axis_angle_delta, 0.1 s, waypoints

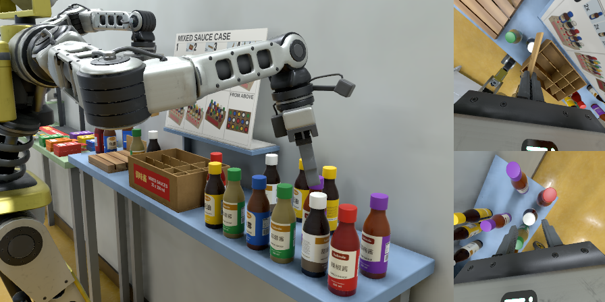R 336 -578 187, 18 -19 -97, -71 -70 0, 50. L 379 103 268, 0 1 -100, 51 -86 -1, 2. Base. Camera -213 -1031 390, 61 76 -23, 78 -62 0

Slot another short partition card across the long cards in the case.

right position: 0.0 0.0 -0.1; rotation: 0.56 0.20 0.80 0.8
left position: 0.8 -9.8 -1.8; rotation: -0.01 -0.01 -1.00 17.4; gripper: 0.0
base: 0.0 0.0 0.0
